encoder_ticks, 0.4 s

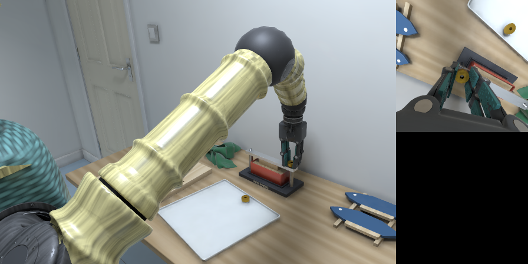R joints 119 7 25 67 -29 -58 17, 937 -119 127, -1 0 -100, -12 99 0, 26. Torso joints 560. Base. Camera -14 -638 730, 64 66 -41, 69 -72 -9
3397,2126,2327,2813,1713,1386,2236,26,560,0,0,2048

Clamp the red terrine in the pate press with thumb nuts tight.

3405,2110,2296,2811,1755,1394,2361,14,560,0,0,2048
